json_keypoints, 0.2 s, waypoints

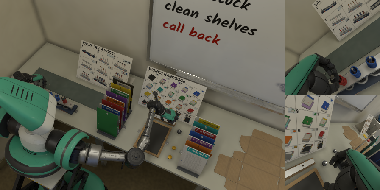R 564 -534 151, 0 1 -100, 49 -87 -1, 47, tips 15 16 124, 24 78 126, 6 78 125, -10 41 66, -22 39 60. L 431 351 140, -2 -2 -100, -100 0 2, 22, tips 15 -28 124, 24 -65 125, 6 -66 125, -10 -42 56, -22 -42 51. Base. Camera -306 -719 1576, 55 23 -80, 42 -90 3
{"right": {"points": [563.3, -534.8, 271.2, 547.2, -504.2, 151.5, 579.9, -563.2, 151.0], "thumb": [14.9, 15.5, 124.1], "index": [23.9, 77.9, 125.6], "middle": [6.1, 78.1, 125.3], "ring": [-9.9, 40.5, 65.8], "little": [-21.6, 39.4, 59.6]}, "left": {"points": [433.1, 353.7, 260.4, 409.9, 351.1, 140.9, 451.7, 350.9, 140.0], "thumb": [14.9, -28.4, 124.3], "index": [23.8, -64.8, 125.1], "middle": [6.3, -65.7, 124.8], "ring": [-10.4, -42.1, 56.1], "little": [-22.1, -42.1, 50.9]}, "base": [0.0, 0.0, 0.000]}

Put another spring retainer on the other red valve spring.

{"right": {"points": [578.7, -571.2, 234.7, 566.6, -539.2, 114.8, 592.3, -601.9, 114.6], "thumb": [15.0, 14.8, 124.2], "middle": [6.0, 78.3, 125.2], "ring": [-9.9, 40.5, 65.2], "little": [-21.5, 39.4, 59.6]}, "left": {"points": [433.3, 353.6, 260.3, 417.4, 351.0, 140.7, 444.3, 350.9, 140.1], "thumb": [16.9, -39.4, 122.3], "index": [22.9, -59.3, 123.9], "middle": [6.2, -61.5, 123.3], "ring": [-10.6, -42.3, 56.0], "little": [-21.6, -41.7, 51.1]}}
